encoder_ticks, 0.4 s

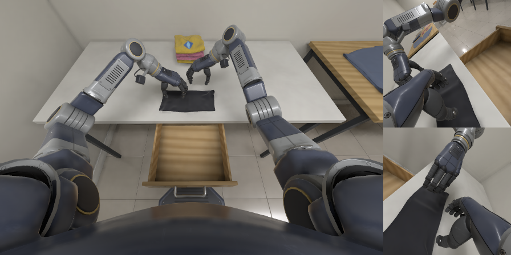R joints 4 69 -27 40 63 -89 -65, 631 -36 892, 1 4 -100, 11 99 4, 63, tips 15 8 124, 21 85 125, 4 86 125, -12 86 121, -27 88 109. L joints 31 70 -66 71 94 -82 -54, 535 79 893, 0 -4 -100, -3 100 -4, 63, tips 15 -8 125, 21 -85 125, 4 -86 125, -12 -86 121, -28 -89 109. Torso joints 502. Base. Head 0 60. Camera 102 0 1346, 50 0 -87, 0 -100 0
2090,2838,1740,2500,2763,1032,1304,63,15,8,124,21,85,125,4,86,125,-12,86,121,-27,88,109,2402,2846,1296,2860,3123,1120,1434,63,15,-8,125,21,-85,125,4,-86,125,-12,-86,121,-28,-89,109,502,0,0,2048,2047,2731

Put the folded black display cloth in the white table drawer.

2063,2847,1736,2449,2761,1051,1272,51,15,16,124,21,79,125,4,81,125,-12,81,121,-27,83,109,2381,2831,1286,2855,3105,1138,1436,54,15,-11,125,21,-81,125,4,-81,125,-12,-81,121,-28,-84,109,502,0,0,2048,2048,2730
